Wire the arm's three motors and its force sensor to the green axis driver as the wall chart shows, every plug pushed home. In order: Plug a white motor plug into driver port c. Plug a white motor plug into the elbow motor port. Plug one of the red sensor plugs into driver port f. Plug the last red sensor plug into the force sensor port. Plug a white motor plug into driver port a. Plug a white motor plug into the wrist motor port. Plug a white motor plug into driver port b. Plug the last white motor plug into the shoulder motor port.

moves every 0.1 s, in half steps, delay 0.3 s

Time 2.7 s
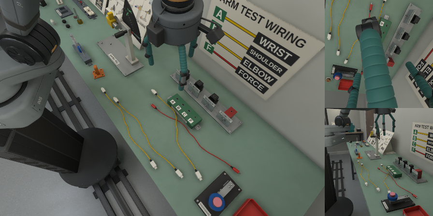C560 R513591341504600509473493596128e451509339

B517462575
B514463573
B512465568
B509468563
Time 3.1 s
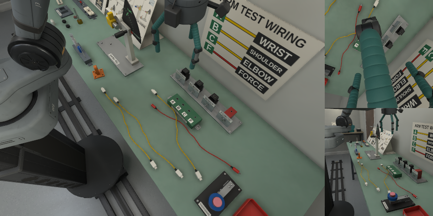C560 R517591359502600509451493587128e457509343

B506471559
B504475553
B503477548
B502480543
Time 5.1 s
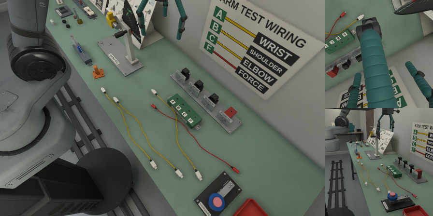C560 R502592385497599511420492560124e454509347

R497596480537470509460
R496598482539468510466
R494600481539466510500
R495598479539468510500
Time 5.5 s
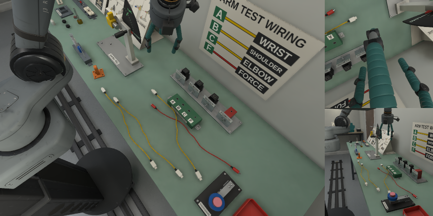C560 R502608383488595530412476540090e460510342

R495598479539468510500
R495598479539468510500
R496598482539468510500
R494598481539468510500
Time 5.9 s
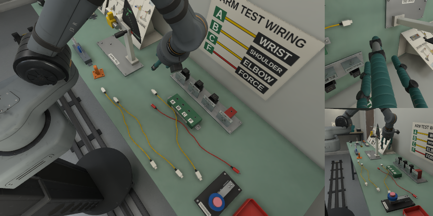C560 R500629379471582550408462509060e481521336

R494594481535470509500
R495586483528478506500
R497570490518488502500
R497544497
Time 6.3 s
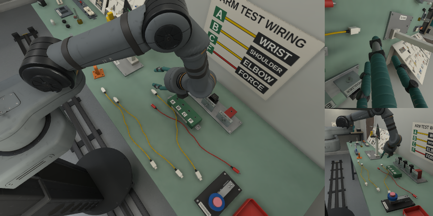C560 R499650375451563561413456476060e505548328

R498522499501500498500
hold
hold
hold
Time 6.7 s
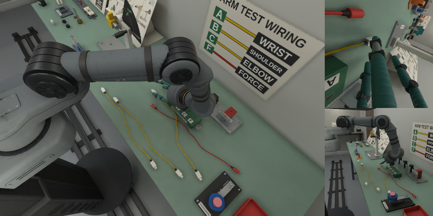C560 R499663373444554563417458463060e513570324

R497504497500500500466
R493508495
R488516491
R483522489
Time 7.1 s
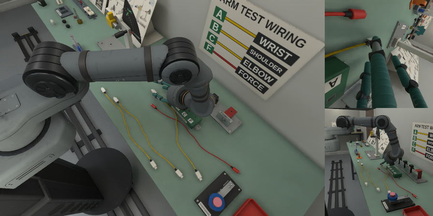C560 R499663373445554563417458464060e513570324

R486526493
R492526497
R498518499
R500508500
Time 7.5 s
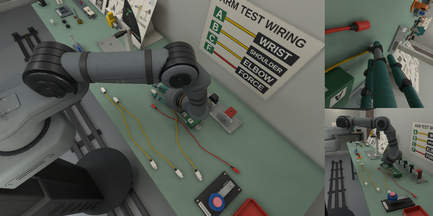C560 R496667371445554563417458463033e513572323

R502508501
R502508501498500499490
R502508501499500497490
R502508501499500497490
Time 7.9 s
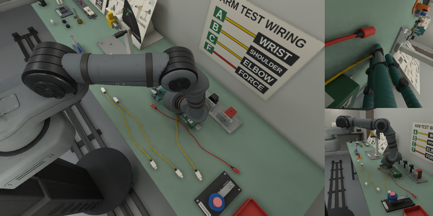C560 R495669371445554564417458464026e513575322

R501506503499500497479
hold
hold
R501504503
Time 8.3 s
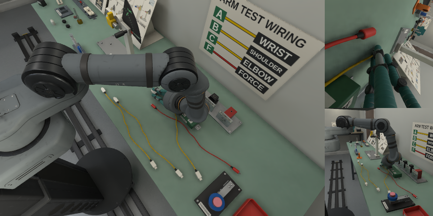C560 R495670371445554563417457464020e513575322

R501496503
R501486503
R501470503
R500462500
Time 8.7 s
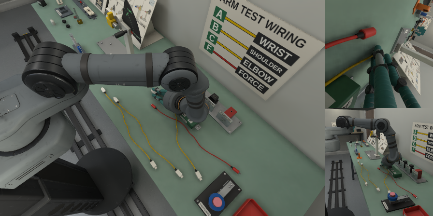C560 R495670371445554563417458464019e513575322

R498474499
hold
R500500500
hold
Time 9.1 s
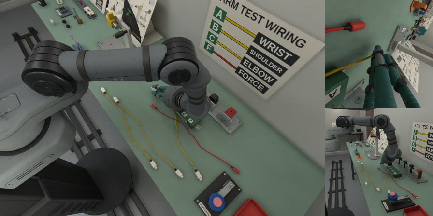C560 R496663371446555563416459464019e512569323

hold
hold
R503498499499498497500
R506494496499494491500
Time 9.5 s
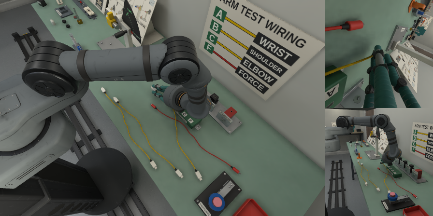C560 R495663371445555563417458464019e512568322

R510484489499486480500
R517476483497476467500
R522470480494470457500
R523468479495468456500
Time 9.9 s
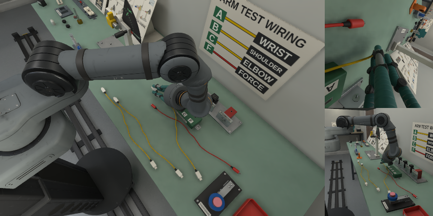C560 R496662370446558561416462462019e512567323

R523468479494468457500e453426523
R526470476495468456500
R529476474495468456500
R534478472494468457500
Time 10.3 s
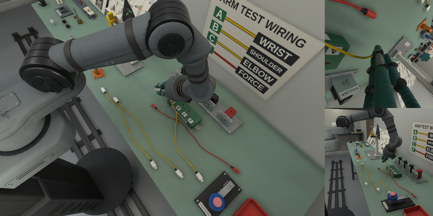C560 R501656366455575549418487445019e506551327

R536480471494468457500
R537482469493468455500
R536482471493468455500
R536482471495468456500
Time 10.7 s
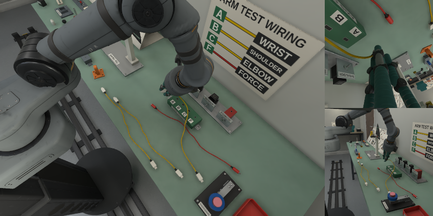C560 R508651360472588538433510427019e496538329

R536486471495468456500
R538488471495470456500
R538494471495470456500
R537500469495468456500
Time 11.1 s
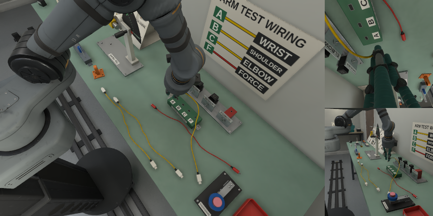C560 R515647354496595531458526413019e486529330

R539502470495468456500
R537502469493470455500
R536506471495472456500
R531510473496474460500
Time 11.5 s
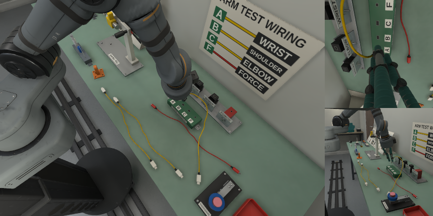C560 R524646348520593530489532406019e477527328

R522522480497482473500
R514532492499492487500
R506528500
R502516501499500497500
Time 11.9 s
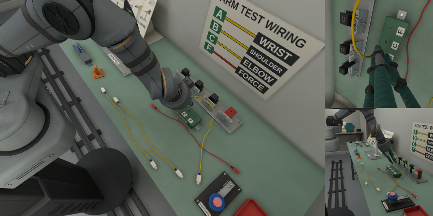C560 R530648342538586533515529406019e466537323

R499506502
hold
hold
hold
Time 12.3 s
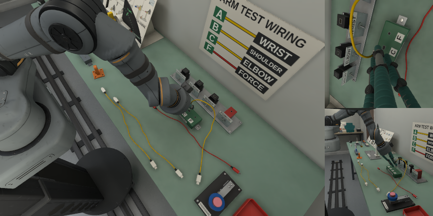C560 R532653341542584533520527406019e465544321

R500500500
hold
hold
R500502500
R501506498
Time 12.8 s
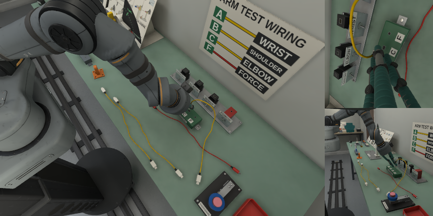C560 R532653341543584533520527406019e464544321

R501510498502498501500
R503512499
R503512499
R501510498
R500510500
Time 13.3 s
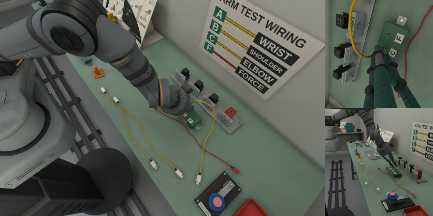C560 R532654341542584534521528406019e465545321

R500512500
R500512500
R500510500
R500510500
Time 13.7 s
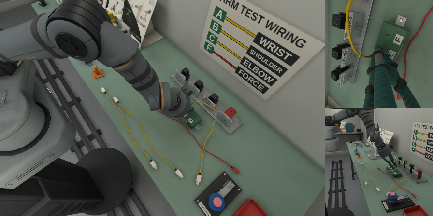C560 R532657341542584535521528406019e466547320

R500512500
R500516500
R500518500
R497520501
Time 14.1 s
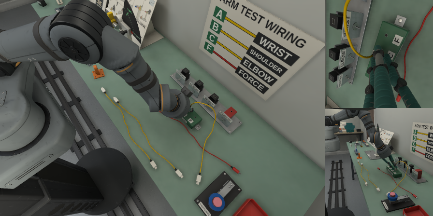C560 R532659341542584535521528406019e466549320

R497522501
R497524501
R498520499
hold
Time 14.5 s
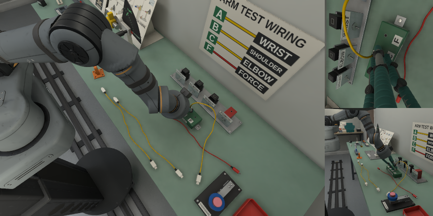C560 R532659340543583535521529407019e466551320

hold
R498514499
R498510499
R498506499
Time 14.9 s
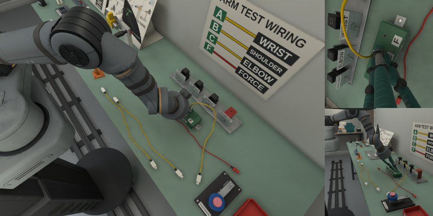C560 R532660341544583535522529407019e466552320

R498502499
R498500499
R500498500
hold
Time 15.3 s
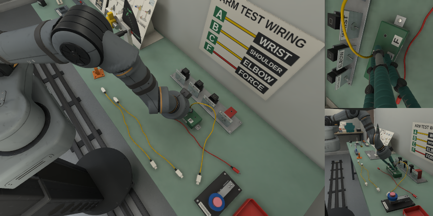C560 R532660341543583535521528406019e466551320

hold
R498498499
hold
hold
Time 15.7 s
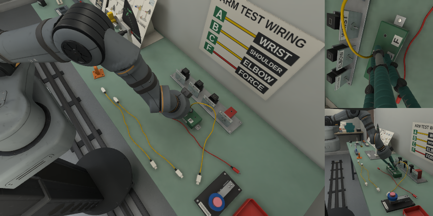C560 R532660341542584534521528406019e466551320

R498498499500500500510
R498498499500500500509
hold
R500500500
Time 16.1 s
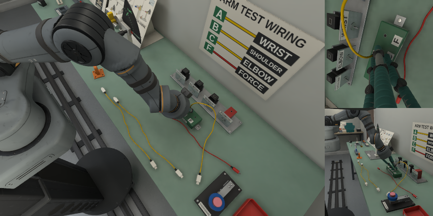C560 R532660341542584534521528406019e466551320

R500500500
R498496499
R497488497
R492470493
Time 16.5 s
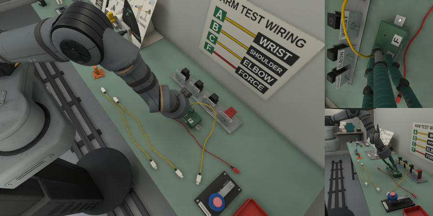C560 R532660341542584534521528406028e466550320

R489454490
R488444485495498502500
R490442481488496508500
R496444475479492516500
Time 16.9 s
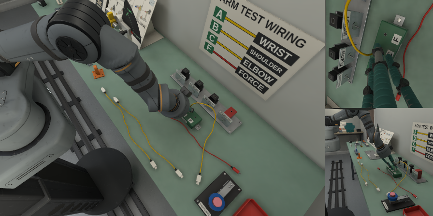C560 R532658340542584534521528406028e465547320

R501446468469488521500e542416526
R504446465466488524500
R503446463466488524500
R505454457464488523500
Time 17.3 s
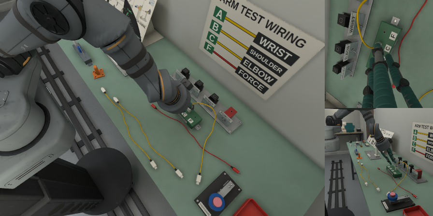C560 R529644336537588528522521405028e465533321

R506466449461488526500
R510488440458486527500
R513514430456486526500
R516534427456486526500
